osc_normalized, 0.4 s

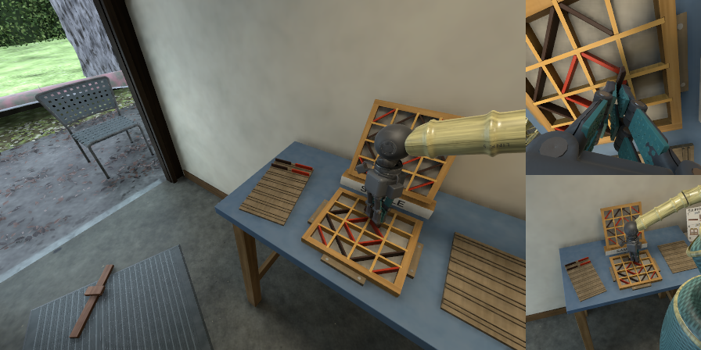R 658 -291 72, -11 -5 -99, 43 -91 -1, 5. Base. Camera 172 -46 608, 76 13 -64, 14 -99 -4

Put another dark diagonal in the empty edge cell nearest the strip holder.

[-0.258, -0.346, -0.027, 0.003, -0.024, -0.221, 1.00, 0.000, 0.000, 0.000]
